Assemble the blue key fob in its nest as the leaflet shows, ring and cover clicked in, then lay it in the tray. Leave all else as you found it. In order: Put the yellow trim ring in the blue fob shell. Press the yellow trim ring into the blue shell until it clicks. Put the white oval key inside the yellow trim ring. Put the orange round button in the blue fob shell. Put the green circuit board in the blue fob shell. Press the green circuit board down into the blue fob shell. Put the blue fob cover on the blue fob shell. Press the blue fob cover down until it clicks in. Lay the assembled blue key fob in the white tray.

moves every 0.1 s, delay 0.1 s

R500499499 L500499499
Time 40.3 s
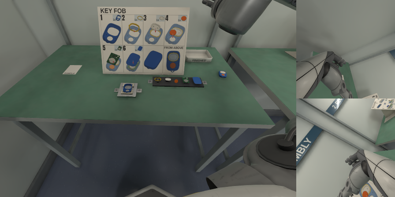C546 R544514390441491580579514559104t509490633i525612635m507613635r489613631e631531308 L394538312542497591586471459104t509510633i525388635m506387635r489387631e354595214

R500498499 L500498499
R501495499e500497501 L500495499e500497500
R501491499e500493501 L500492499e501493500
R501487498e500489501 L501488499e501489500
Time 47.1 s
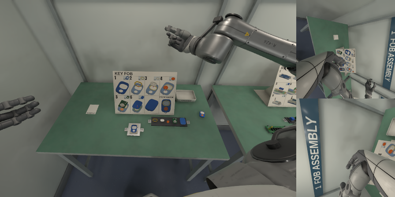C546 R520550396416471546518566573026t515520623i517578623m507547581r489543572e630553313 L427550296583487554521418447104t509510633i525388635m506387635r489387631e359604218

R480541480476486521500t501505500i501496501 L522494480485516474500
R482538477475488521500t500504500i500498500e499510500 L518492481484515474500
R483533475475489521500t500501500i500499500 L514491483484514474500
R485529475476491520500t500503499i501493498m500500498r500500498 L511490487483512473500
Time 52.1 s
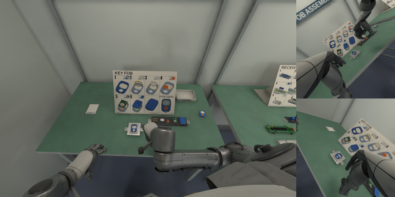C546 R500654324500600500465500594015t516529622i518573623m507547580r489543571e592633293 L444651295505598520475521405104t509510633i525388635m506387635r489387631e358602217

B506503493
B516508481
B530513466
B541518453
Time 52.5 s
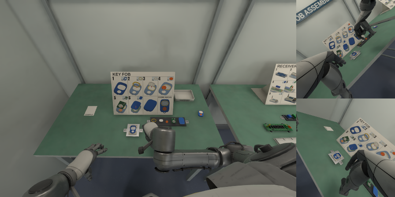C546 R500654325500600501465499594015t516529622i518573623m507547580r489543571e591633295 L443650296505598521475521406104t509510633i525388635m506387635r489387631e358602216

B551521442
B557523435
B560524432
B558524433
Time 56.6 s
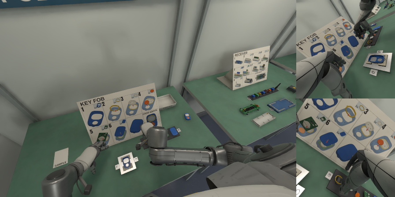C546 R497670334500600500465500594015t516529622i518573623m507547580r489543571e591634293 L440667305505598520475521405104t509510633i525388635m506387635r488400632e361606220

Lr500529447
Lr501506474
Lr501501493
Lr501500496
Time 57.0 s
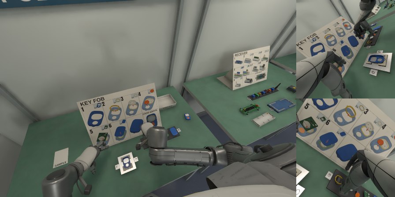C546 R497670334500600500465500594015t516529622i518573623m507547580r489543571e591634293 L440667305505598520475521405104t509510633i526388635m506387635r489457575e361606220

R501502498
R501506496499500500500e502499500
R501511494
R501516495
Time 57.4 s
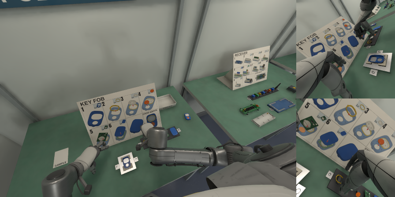C546 R497671333500600500465500594015t516529622i518573623m507547580r489543571e592634292 L440667305505598520475521405104t509510633i526388635m506387635r490457572e361606220

R501516496
R501511498
R501506499
hold
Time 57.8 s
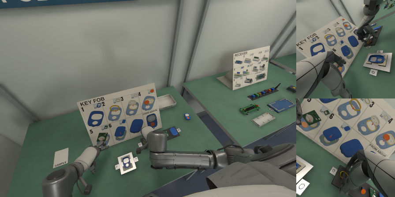C546 R497677332500600499465501594015t516529622i518573623m507547580r489543571e592635290 L440667305505598520475521405104t509510633i526388635m506387635r490457572e361606220

hold
hold
Rt500503500i500497500
Rt501505500i500495500
Rt501505500
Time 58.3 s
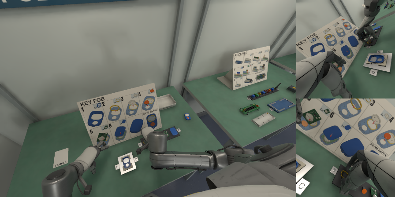C546 R497678332500600499465501594012t516530622i518572624m507547580r489543571e592635290 L440667305505598520475521405104t509510633i526388635m506387635r490457572e361606220

Rt501505500i501495500
Rt501505500i501495500
Rt500501500i500499500
Rt500503498i500497498m500501499r500500499
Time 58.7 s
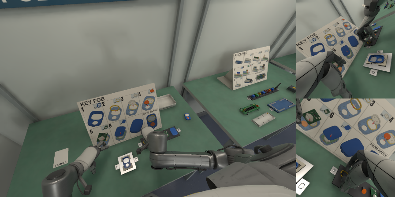C546 R497677332500600499465501594006t517535623i518568624m507546580r489543571e592635290 L440667305505598520475521405104t509510633i526388635m506387635r490457572e361606220

Rt500504498i500496498m500500497r500500497
R501498499t501505499m500500496
R501494499r500500497
R498490497503499502500m500500497r500500497
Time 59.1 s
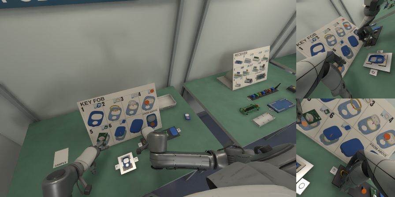C546 R497677332500600499465501594006t517535622i518568624m507547576r489543569e592635290 L440667305505598520475521405104t509510633i526388635m506387635r490457572e361606220

R493485490510499506500i501495498m500500497r500500497
R486484481514500509500e500508479
R477486471514500509500m500501498r500501498e490514476
R470490465510500507500e478517477
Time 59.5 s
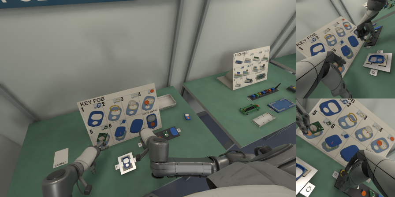C546 R493671328492599513465485593006t517535623i518568624m507547573r489543565e593636285 L440667305505598520475521405104t509510633i526388635m506387635r490457572e361606220

R466494464e468519479
R465498465500500500500e461517483
R465502466494500496500e455516487
R470506471489500494500e454513492
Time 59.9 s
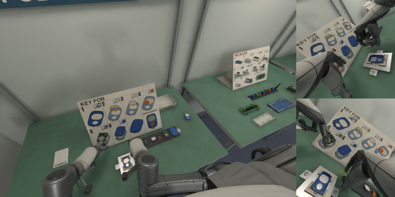C546 R479670314489598518466479592007t517535623i518568624m507548572r489544564e581643277 L440667305505598520475521405104t509510633i526388635m506387635r490457572e361606221

R478510480486500491500
R487509490487499492500
R495504496492499495500
hold
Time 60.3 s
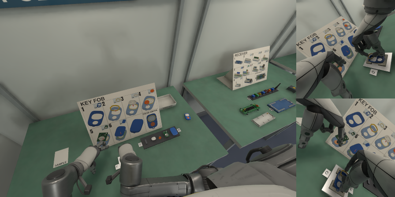C546 R471673306500600500464500593007t517535623i518568624m507548572r489544564e564647275 L440667305505598520475521405104t509510633i526388635m506387635r490457572e361606221

hold
L501499499
hold
hold
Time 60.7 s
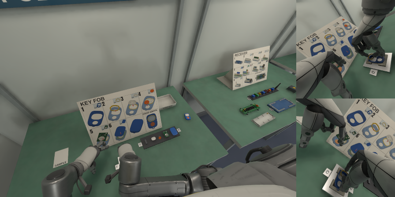C546 R471673306500600500464500593007t517535623i518568624m507548572r489544564e564647275 L440667305505598520475521405104t509510633i526388635m506387635r490457572e361606221

R501500500
hold
hold
R501500500
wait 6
R502500499503501502500
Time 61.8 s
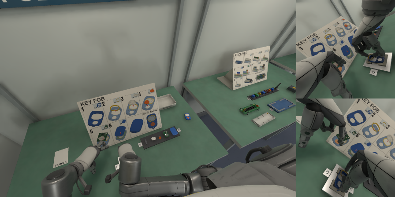C546 R471674306500600500464500593007t517535623i518568624m507548572r489544564e564647275 L440667305505598520475521405104t509510633i526388635m506387635r490457572e361606220

R503502498505501504500
R504504498507501505500
R504504498507501504500
R502504498505500503500
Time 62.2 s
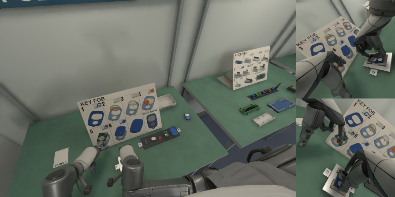C546 R471675306496600507466492594007t517535623i518568624m507548572r489544564e567647273 L440667305505598520475521405104t509510633i526388635m506387635r490457572e361606221

R501504499
hold
hold
hold
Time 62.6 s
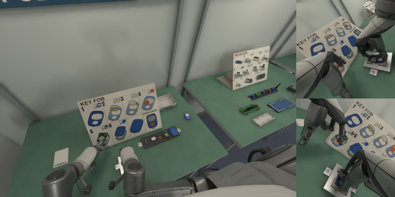C546 R471676306494599510466488593007t517535623i518568624m507548572r489544564e569647272 L440667305505598520475521405104t509510633i526388635m506387635r490457572e361606220

hold
Rt500503499i500497499m500500499r500501499
Rt500501500i500499500m500500499r500501500
Rt500499500i500501500m500500501r500499500
Rm500500501r500499501
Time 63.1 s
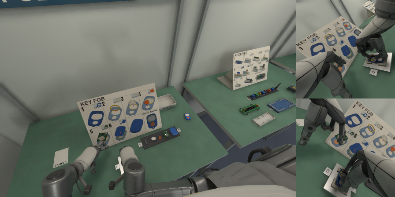C546 R471676306494599510466488593007t517535623i518568624m507548572r489545564e569647272 L440667305505598520475521405104t509510633i526388635m506387635r490457572e361606220

Rt500498500i500502500
Rt499495500i499504500m500500503r500500503
Ri500502500m500499505r500499504
Rt500497500m500499506r500499505
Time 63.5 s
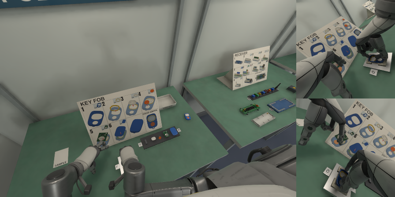C546 R471676306494599510466488593010t517533623i518571624m507548573r489544565e569647272 L440667305505598520475521405104t509510633i526388635m506387635r490457572e361606220

Rr500500504
R501497499
R503493500501500501500m500500501
R511487506505500503500
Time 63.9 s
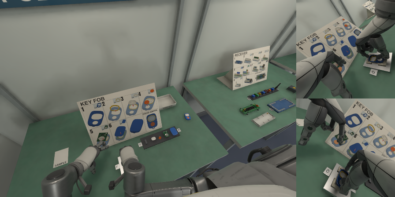C546 R471676306494599510466488593013t516530623i518572624m507547579r489544571e569647272 L440667305505598520475521405104t509510633i526388635m506387635r490457572e361606220

R522483514510500506500e529492508
R534484524511500506500e543486513
R542488532508500505500e550480516
R546491537503500502500e550476519
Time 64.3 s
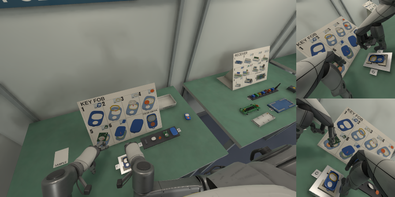C546 R479670312488597521467477591013t516530623i518572624m507547580r489544571e580644275 L440667305506598520475521405104t509510633i526388635m506387635r490457572e361606221

R546494538498500499500e546474522
R545497538493500496500e540472526
R543500538489500493500e533470530
R535503532486500491500e520473533
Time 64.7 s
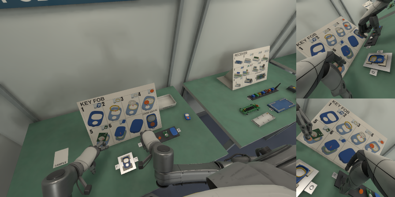C546 R499668329489598517466481592013t516530623i518572624m507547580r489544571e602631286 L440667305505598520475521405104t509510633i526388635m506387635r490457572e361606220

R525506523485500490500e508479532
R513504512490500493500
hold
hold
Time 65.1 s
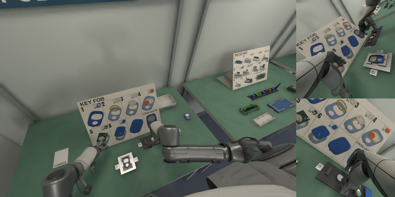C546 R508670336499600500465500594013t516530623i518572624m507547580r489544571e605625294 L440667305505598520475521405104t509510633i526388635m506387635r490457572e361606220

hold
hold
hold
hold
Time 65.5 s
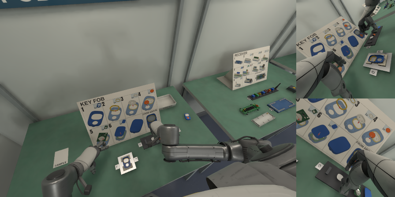C546 R509670337500600500465500594013t516530623i518572624m507547580r489544571e604625295 L440667305505598520475521405104t509510633i526388635m506387635r490457572e361606220

hold
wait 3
R500500499t500502499i500499499 L506499497498501501500
R500501499t500505498i500495498m500500499r500500499 L512499494496504502500
R501503499t501502500i500498500m500501501r500500501 L520498491493507504500
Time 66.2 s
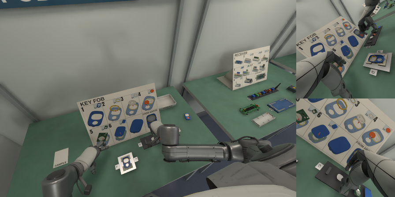C546 R509670337500600500465500594012t516530623i518571624m507547580r489544571e604625295 L441667305505598519475520405104t509510633i526388635m506387635r490457572e361606221

R501504500t500503500i500498500m500501500r500499500 L526498488491509506500
R501505499t500499501i500501501m500500501r500500501 L531499486489510507500
R500505499t500499500 L532500485489510507500
R500506499500499500500 L531502486489510507500e515503544
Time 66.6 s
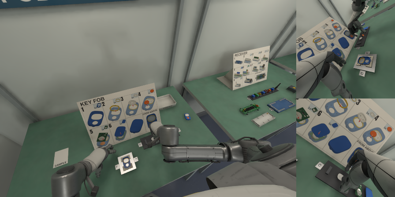C546 R509672337500600500465500594008t517534622i518569623m507547580r489543571e604625294 L450667300499600507463506407104t509510633i526388635m506387635r490457572e363607232

R500507499 L530505486489510506500
R501507499 L524509489492507504500
R500506499 L516512492
R500504498 L508511495
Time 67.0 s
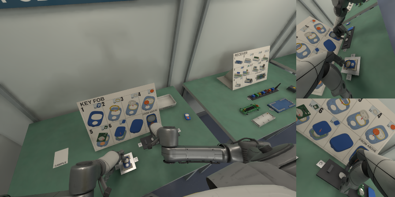C546 R508675336500600500464500593010t517532622i518570624m507547580r489544572e604626293 L462670293490599494451490413104t509510633i526388635m506387635r490457572e371611247

R500503498 L502508497
R500504499 L500506499500500500500
R500505500 L499505500
Lm500499500
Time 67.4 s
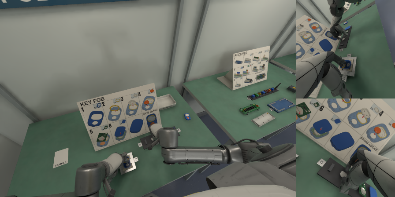C546 R509677337500600500464500593010t517532622i518570624m507547580r489544572e604626293 L463673293491599494451490413104t509510633i526388635m507388635r490457572e372612247

L499504499
hold
Lm500497501
hold
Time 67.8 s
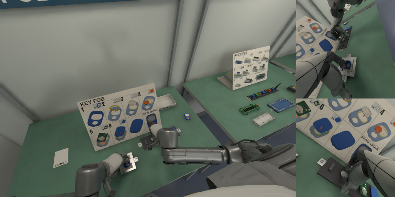C546 R508678337500600500464500593010t517532622i518570624m507547580r489544572e604627292 L463673293491599495451491413104t509510633i526388635m507389635r490457572e372613246

Lm500496501
R499499499
hold
Lm500495500
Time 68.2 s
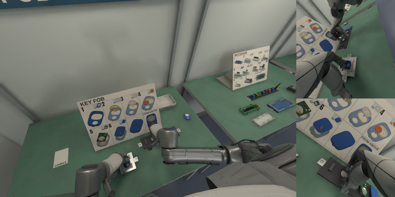C546 R508678337500600500464500593010t517532622i518570624m507547580r489544572e604627292 L463673293491599495451491413104t509510633i526388635m507389635r490457572e372613246

R500499499 Li499500500
hold
hold
Rt500503500i500496500 L499505499m500494500
Rt501505500i501495500 L499507499
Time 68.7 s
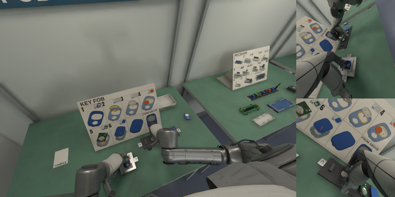C546 R508677337500600500464500593010t517532622i518570624m507547580r489544572e604627292 L463673293491599495451491413104t509510633i525388635m507389635r490457572e372613246

Ri501495500 L499509499i501500500
Rt501505500i501495500 L499511499
Rt500500501i500497500 L499512499m501493500
Rt500503499i500497498m500500499r500500499 L499513499
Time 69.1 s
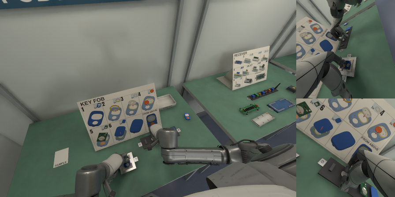C546 R508677337500600500464500593003t517536622i519565624m507547580r489544572e603627293 L464674293492600497451493413104t509510633i525388635m506389635r490457572e372614245

Rm500500497r500500497 L498514499m501492500
Rt501505498i500497499m500500497 L498515499i501500500
Rm500500497r500500497 L498516499m501491500
Rm500500497r500500497 L499517499m501490500
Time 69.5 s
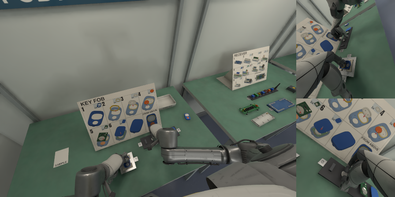C546 R508677337500600500464500593003t517536622i519564624m507547577r489544569e603627293 L464674294493600499451496413104t509510633i525387635m507389635r490457572e372615244

hold
Li502501500
L499511499493500506500m501489501
L500505499495500508500e507499521
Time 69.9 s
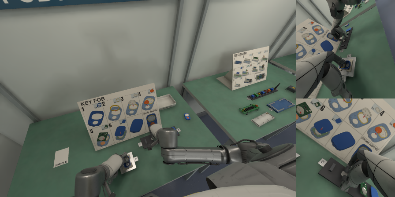C546 R508677337500600500464500593002t517537622i518564624m507547575r489544566e604627294 L464675294493600501451497413104t509510633i525387634m506389634r490457572e372615243

L501502499496501510500i502502501m501489501e510500523
L501499499498501511500i502504501
R501497500 L501497499498501509500
R500492499501500501500 L501495499499500507500i501504501
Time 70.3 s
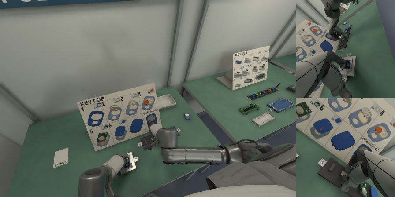C546 R508677337500600500464500593003t517537622i519564624m507547575r489544566e604627293 L464673293483599502451493413104t509510633i526386634m508385637r490457572e375616247

R494486494507500504500 L501493499i500507502m498495498
R486483488513500507500e498509483 L499490499i499508502
R474484480515500508500e487517479 L492486502502498497500i499500500m497499498
R465486476513500507500e475523481 L484485505505495493500i499495499m499505500
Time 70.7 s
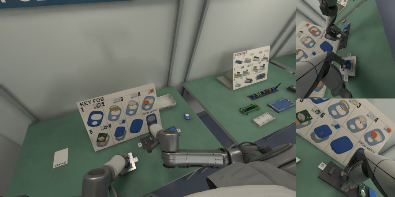C546 R505673335495600509465490593002t517537622i518565624m507547575r489544566e603628289 L464671292477597501451490413104t509510633i527394636m507379635r490457572e376616249

R458490474e464526486 L472489509507491490500m500507500
R456493475e456524492 L464493512508489487500i500497499m500506501
R456497477496501498500e450522498 L460496515510489486500
R459500478491501496500e446518503 L461498514510490487500i500499500
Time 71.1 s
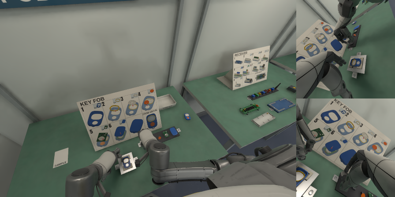C546 R490668326489597520466478591002t517537622i518565624m507547575r489544566e590638283 L454666296490599508460503408104t509510633i526389635m507386635r490457572e367610238

R468504484487500493500 L468499511508491489500
R478506490485500492500 L476500508506493492500
R489504496489500494500t500503499i501495498m500501499r500501499 L488500505504496496500
R497501498 L496500501
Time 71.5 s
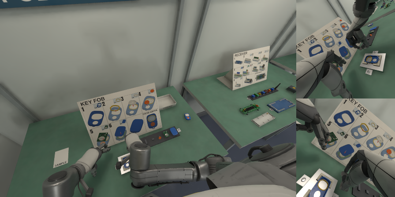C546 R477670319498600504465495594002t517537622i518565624m507547575r489544566e572644285 L442665302504598518474519405104t509510633i526387635m506387636r490457572e360604223

hold
Rt500504499
hold
Rt500504499
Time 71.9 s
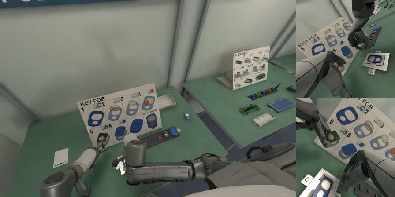C546 R475670318500600500465500594003t517537622i519564624m507548574r489545565e569644285 L440665302505598520475521405104t509510633i526388635m506387636r490457572e360604220

Rt500504499 L502500500
Rt500504499
Rt500504499 L502499500
Rt500504499
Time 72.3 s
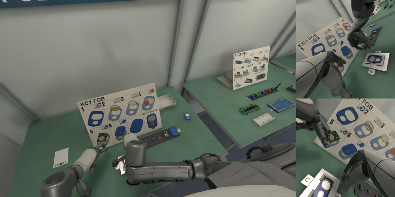C546 R475670318500600500465500594003t517537623i519564624m507548574r489545565e569644285 L441666303505598520475521405104t509510633i526388635m506387636r490457572e360605221

Rt500504499
Rt500504499
Rt500504499
Rt499504499
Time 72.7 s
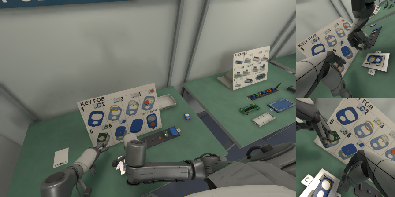C546 R475670318500600500465500594003t517537623i519564624m507548574r489545565e569644285 L441665303505598520475521405104t509510633i526388635m506387636r490457572e360605221

Rt499504498
Rt499504498
Rt499504498
R505499501t499504499 L503500499499501500500
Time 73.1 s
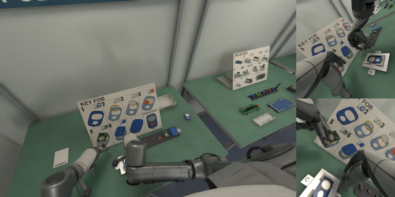C546 R475670318500600500465500594003t517537623i519564624m507548574r489545565e569644285 L441665303505598520475521405104t509510633i526388635m506387636r490457572e360605221

R514499504t499504499 L508499497498502501500
R521500507t499504499 L516499495495505503500
R525500508t499504499 L524499492492507505500e503499533
R525500509t499504499 L529500490490509506500
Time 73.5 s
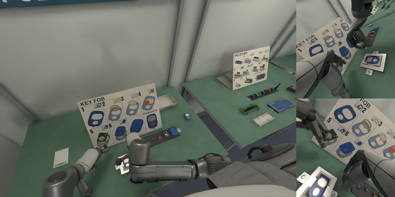C546 R480670320500600500465500594003t517537623i519564624m507548574r489545565e574643285 L444666302504599517472517406104t509510633i526388635m506387636r490457572e361605224

R524500509t499504498e524492504 L531501489489510507500
R519499507t499504498 L532502488488511507500
R511499503t499504498 L531504489488511507500
Rt499504499 L527508490490509505500
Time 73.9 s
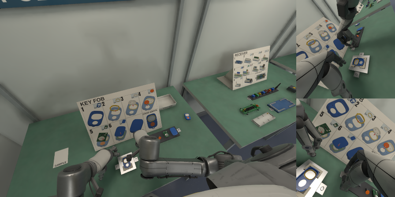C546 R489670323500600500465500594003t517537622i519564624m507548574r489545565e582640286 L455666297496600502459500409104t509510633i526388635m506387636r490457572e364606241

Rt499504499 L520512492495505503500
Rt499504499 L512513494498502501500
Rt499504499 L506510496
Rt499504499 L502507499
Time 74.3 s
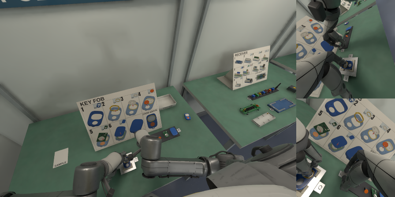C546 R489670323500600500465500594003t517537623i519564624m507548574r489545565e583640286 L463671293490599493451489413104t509510633i526388635m506387636r490457572e371610249

Rt499504499 L500505500
Rt499504498 L499504500
Rt499504498 Lm500499500
Rt499504499 L499503499
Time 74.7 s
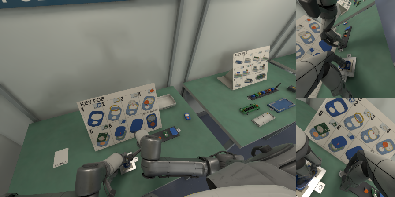C546 R489670324500600500465500594003t517537623i519564624m507548574r489545565e583640286 L464673293491599494451490414104t509510633i526388635m507388636r490457572e371611249

Rt499504499 Lm499498499
Rt499504499
Rt499504499
Rt499504499 L500504499m499498500
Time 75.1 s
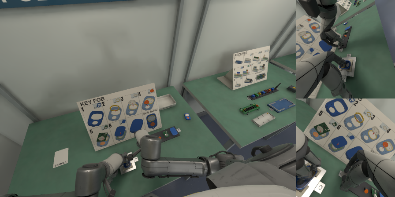C546 R489670324500600500465500594003t517537623i519564624m507548574r489545565e583640286 L464673293491599494451491414104t509510633i525387635m507388635r490457572e371611248

Rt499504498 L500506499
Rt499504498 L499508499e502500503
Rt499504498 L499509499
Rt499504499 L499511499i502502501m499497500
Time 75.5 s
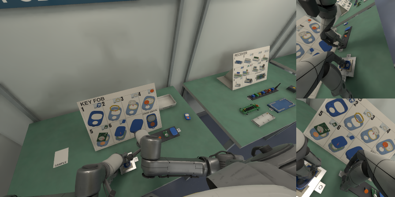C546 R489670324500600500465500594003t517537622i519564624m507548574r489545565e583640286 L464674293492600495451492413104t509510633i525387635m507388635r490457572e371611248

Rt499504499 L499512499
Rt499504499 L499513499
Rt499504499 L499515500
Rt499504499 L499517500i503503501
